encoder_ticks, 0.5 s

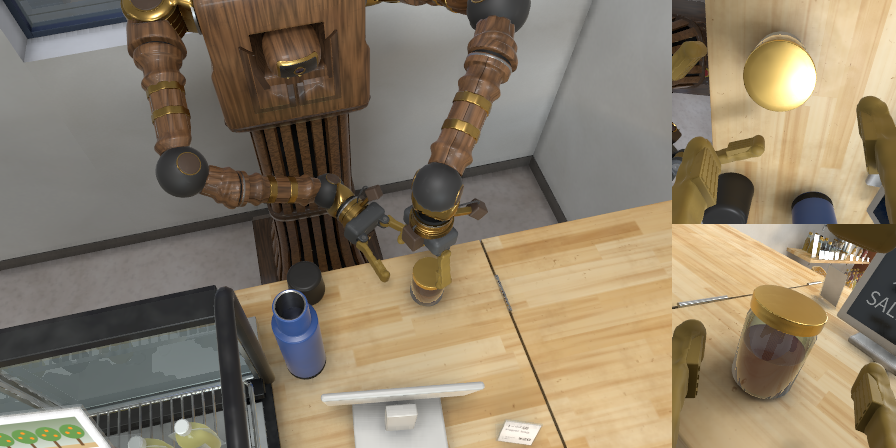R joints 71 4 62 90 151 -63 -67, 511 138 983, 83 55 -13, 56 -82 8, 100. L joints 115 17 46 74 -54 -65 -30, 569 156 1072, 0 -1 -100, 93 36 0, 94. Torso joints 513. Camera 1010 -47 1929, -54 6 -84, 20 98 -5
2859,2096,2750,3077,3768,1332,1283,100,3357,2245,2570,2885,1434,1310,1710,94,513

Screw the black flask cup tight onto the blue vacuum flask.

3125,2238,2583,3268,3634,1632,1190,100,3400,2256,2541,2914,1598,1471,2235,97,513
